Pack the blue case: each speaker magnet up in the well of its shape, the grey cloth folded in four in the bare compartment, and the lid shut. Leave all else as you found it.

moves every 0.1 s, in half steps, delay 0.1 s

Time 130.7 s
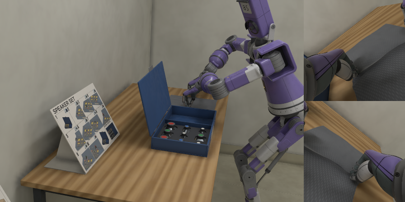C519 R581688836500600500403500524000t515536625i520550625m504552626r488547621e651603878 L568689784500600500597500476000t514457623i520453625m505452625r488453622e596636702

R500458500 L500458498
R500468500 L500468500
R500484500 L500484500i499514493m499506496r500496500
hold
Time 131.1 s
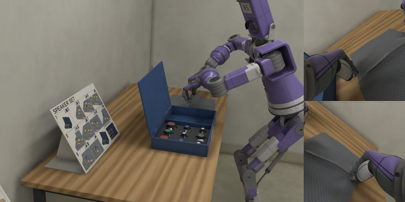C519 R581680836500600500403500524000t515536625i520550625m504552626r488547621e655601879 L568680784500600500597500476000t513457623i520452625m505452625r488453622e594633702

Lm500506496
Lt504484493i500511495m501504498
Lt503493498i501505498m501501500
Lt502502500i501500500m500499501
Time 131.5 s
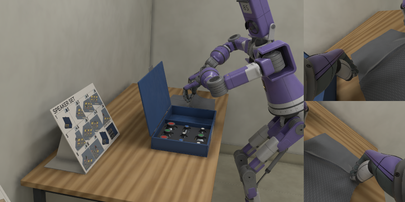C519 R581680836500600500403500524000t515536625i520550625m504552626r488547621e655601879 L568680784500600500597500476000t513456622i522451625m504451625r488449622e594633702

Lt501504501i500498501m500496501r500498500
Lt500513501i501488502m499491501r499489501
Lt500522501i501479501m499480502r500483500
Lt500522500i500482499m500480500r500481500
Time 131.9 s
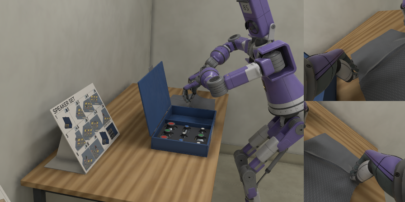C519 R581680836500600500403500524000t515536625i520550625m504552626r488547621e655601879 L568680784500600500597500476005t514464624i523444627m503445626r487442623e594633702

Li499484498m501487499r501489499
Lt500506500m501491499r500491499
hold
Lm500497500r500497500
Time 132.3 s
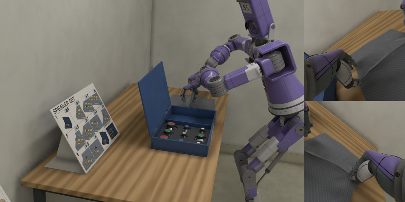C519 R581680836500600500403500524000t515536625i520550625m504552626r488547621e655601879 L568680784500600500597500476042t514482624i522425626m504426626r487426621e594633702

Lt501499500i499500499
hold
L503506507
L509514520e499502518
L511516524
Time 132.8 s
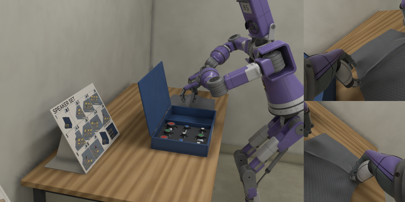C519 R581680836500600500403500524000t515536625i520550625m504552626r488547621e655601879 L569681784500600500597500476042t515482624i521424625m504425626r488424622e594633702

hold
hold
hold
hold
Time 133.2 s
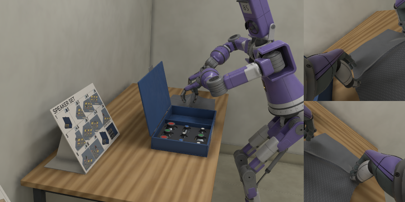C519 R581680836500600500403500524000t515536625i520550625m504552626r488547621e655601879 L570683787500600500597500476042t515482624i521424625m504425626r488424622e594633705

hold
L500504500
L500518500
L500534500
L500542502
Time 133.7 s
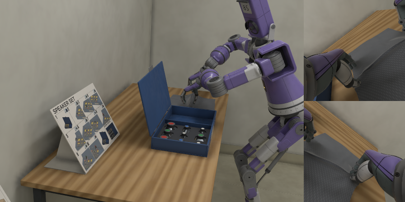C519 R581680836500600500403500524000t515536625i520550625m504552626r488547621e655601879 L570685787500600500597500476042t515482624i521424625m504425626r488424622e594634705

L500538500
L500526500
L500514500
L500508500
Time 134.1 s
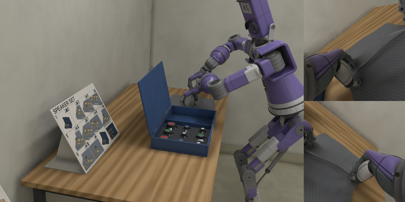C519 R581680836500600500403500524000t515536625i520550625m504552626r488547621e655601879 L570692787500600500597500476042t515482624i521424625m504425625r488424622e596638706

L502508500
L502508500500500500500
hold
Lt500500501
Lt500498501i500502501m500502501r500503500
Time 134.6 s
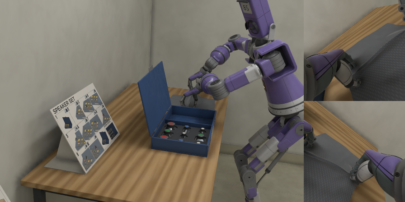C519 R581680836500600500403500524000t515536625i520550625m504552626r488547621e655601879 L570692788499600500597501476041t515482624i521425625m504425625r488424622e597638706

Lt500496500i500504500m500504500r500505500
Lt501495500i500505500m500505500r500505500
Lt501494500i500506500m500505500r500505500
Li500505500m500505500r500505500
Lt501494500i500505500m500505500r500505500
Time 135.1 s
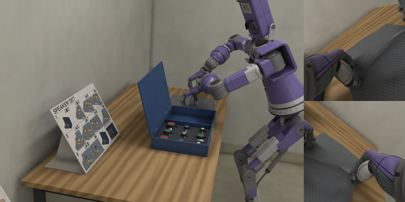C519 R581680836500600500403500524000t515536625i520550625m504552626r488547621e655601879 L570692788500600500597500476035t514480625i521429625m504430625r488430622e597638706

L500508498t501493500i500506500m500505500r500505500
Li500505500m500505500r500505500
L498506498t501492499i500506500m500505500r500505500
Lt501491499i500506500m500505500r500505500
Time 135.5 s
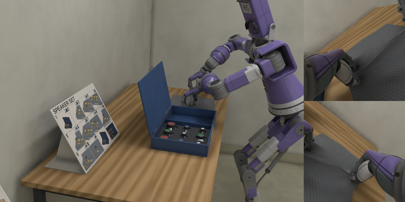C519 R581680836500600500403500524000t515536625i520550625m504552626r488547621e655601879 L570692788500600500597500476026t514478625i521435626m504436625r488436622e597638706

Li500506500m500505500r500505500
Lt500495500i500506500m500505500r500505500
L502508498t500496500i500506500m500505500r500505500
Lt500496500i500506500m500505500r500505500
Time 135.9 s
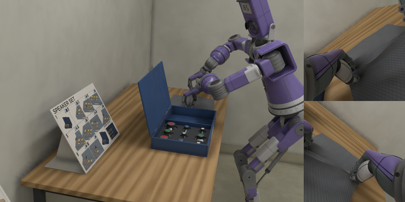C519 R581680836500600500403500524000t515536625i520550625m504552626r488547621e655601879 L570692788499600500597501476011t515469624i521442626m504443625r488443622e597638706

Lt500495500i500507500m500505500r500505500
Lt500494500i500507499m500506500r500505500
Lt500493499i500507498m500504499r500505500
Lt500487496i499508497m501505498r500504500
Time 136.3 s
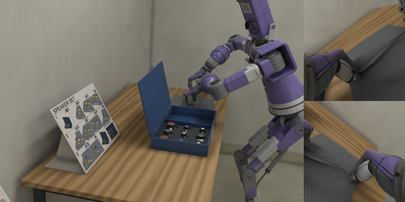C519 R581680836500600500403500524000t515536625i520550625m504552626r488547621e655601879 L569692788499600500597501476004t515467625i521449626m504447626r488449622e597638706

Lt502477491i498514494m501506496
Lt503470487i498518492m501508496
hold
hold
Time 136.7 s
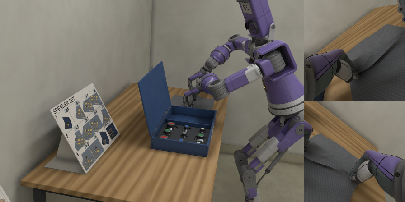C519 R581680836500600500403500524000t515536625i520550625m504552626r488547621e655601879 L570692788500600500597500476000t514464625i519450625m504450625r488453622e597638706

hold
L500488500
L500476498
L498460500
L500452498
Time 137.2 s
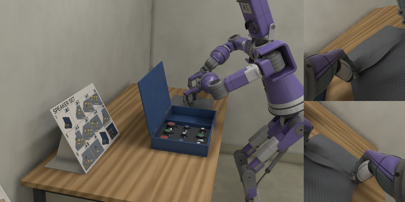C519 R581680836500600500403500524000t515536625i520550625m504552626r488547621e655601879 L570689788500600500597500476000t515464625i520450625m504450625r488453622e596637706

L500456500
L500468500
L500484500
hold
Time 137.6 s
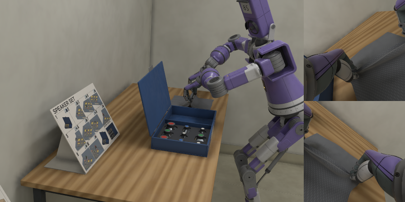C519 R581680836500600500403500524000t515536625i520550625m504552626r488547621e655601879 L570681787500600500597500476000t515464625i520450625m504450625r488453622e595634705

hold
hold
R507476497501500496500 L505476497499500496500e492482499
R513450492499500494500 L511450494499500494500e486472498
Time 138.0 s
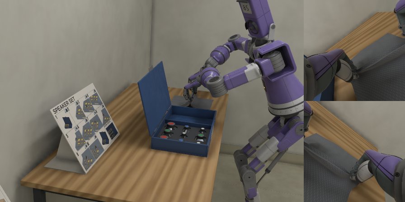C519 R581680836501600500403501524000t515536625i520550625m504552626r488547621e655601879 L570680787500600500597500476000t515464625i520450625m504450625r488453622e594634705

R518428488497502492500 L516428490499500492500m500508496e484466496
R520418487497502490500 L518418486497500490500e484464498
R520412485497500490500 L518410486496502489500e484458502
R522412485497500490500 L520412487496502489500t504470487i499519491e480444501
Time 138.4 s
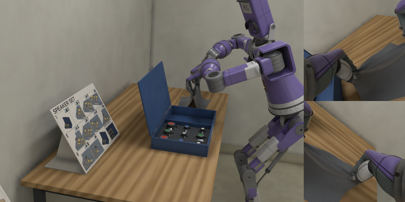C519 R585666834505600498403506525000t515536625i520550625m504552626r488547621e660599880 L573666785505600499597495476000t515464625i520450625m503451625r488453622e591627705

R520414487497500490500 L518414488497502490500e476418497
R514420488499500490500 L510418489497500490500e477400491
R480458497499500492500 L480456499499500492500e485420492
R446500508 L446500508
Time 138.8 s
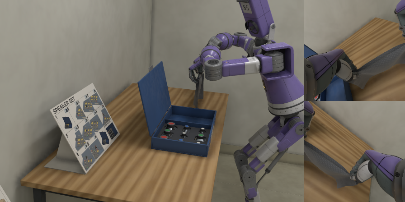C519 R589646831513599497404513524000t515536625i520550625m504551626r488547621e661596880 L576646783513599497596486475000t515463624i520450626m503451625r488453622e587611704

R427532516 L427532516
R427548518 L424548519500500502500
R433554518501500504500 L431556518
R435558519 L435558517501500504500
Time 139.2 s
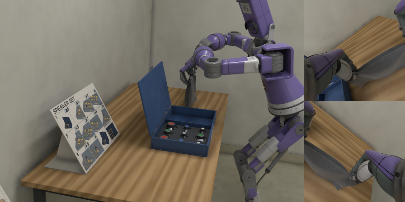C519 R575653834515599497404515524000t515536625i520550625m504551626r488547621e651595878 L562653786514599496596485476000t515463624i520450626m503451625r488453622e586609706

R437560517501502504500 L439560515
R439562515e454504485 L439562515501500504500e507522523
R443562514501500504500 L443562514e506520527
R445560516 L445562514501500504500e508524531
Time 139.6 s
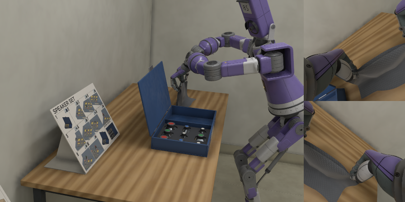C519 R561666837513599497404513525000t515536625i520550625m504551626r488547621e641596875 L549666789513599497596487476000t515463624i520450626m503451625r488453622e587614711

R445562516501500504500 L445564514501500504500e511528536
R445560514 L445562514e514524542
R445562514499500504500 L445562514501500504500
R447560515 L447562515
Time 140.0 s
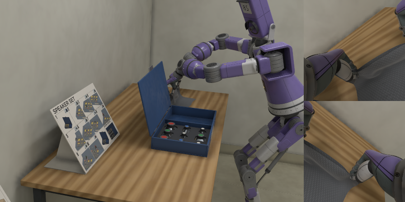C519 R550679841511599498404512525000t515536625i520550625m504551626r488547621e631599871 L537678792511599497596488475000t515463624i520450626m503451625r488453622e589618719

R454552511501500504500 L454556513
R464538509 L464542511
R475528506 L475530508501500504500
R483520506 L483520506
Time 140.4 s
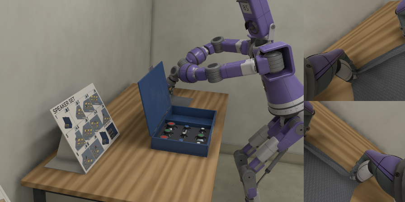C519 R540689843510600498404510525000t515536625i520550625m504551626r488547621e623604865 L528689795510599498596489475000t515463624i520450626m503451625r488453622e594622732

L492510501
hold
R500500500 L500502500
hold
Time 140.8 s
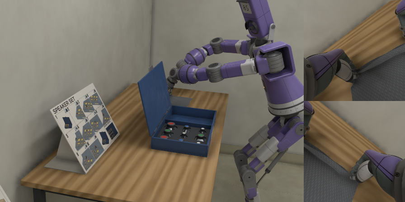C519 R539690843509600498404509525000t515536625i520550625m504552626r488547621e621606864 L526690795509600498596491475000t515463624i520450626m503451625r488453622e596622737

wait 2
Lt503471487
Rt503522491i499490495m500495496r499505501 Lt502480492i500511495m501501498r499495500
Rt501504497i501507501m499507499r499514501 Lt501497498i501495500m501490500r500490500
Rt501492499i501515500m500512499r499518500 Lt500509500i500485501m501486501r499478502
